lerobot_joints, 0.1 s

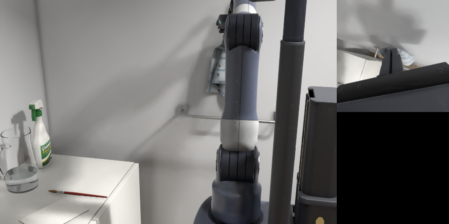R joints 86 6 66 17 73 154, 157 -459 1287, 32 -53 -78, -86 -51 -1, 2. Torso joints 468. Camera -31 1138 1554, 24 -92 -32, -97 -25 -1
{"j1.pos": 85.7, "j2.pos": 6.5, "j3.pos": 65.8, "j4.pos": 17.2, "j5.pos": 73.0, "j6.pos": 153.8, "grip.pos": 2, "t1.pos": 467.9}

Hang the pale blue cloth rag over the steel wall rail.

{"j1.pos": 85.7, "j2.pos": 6.3, "j3.pos": 67.0, "j4.pos": 17.2, "j5.pos": 72.0, "j6.pos": 153.6, "grip.pos": 1, "t1.pos": 467.8}
